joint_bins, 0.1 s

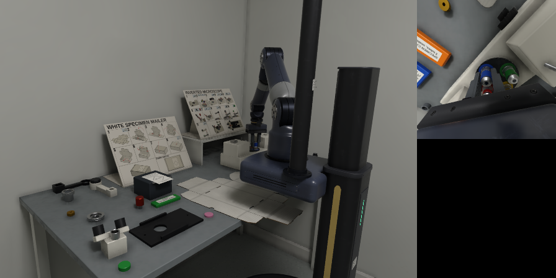R joints 44 60 71 0 49 167, 442 -371 868, 0 0 -100, 52 86 0, 24. Torso joints 571. Base. Camera -442 996 1265, 66 -72 -22, -74 -68 2

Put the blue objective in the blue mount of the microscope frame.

128 128 128 128 128 128 41 128 128 128 128
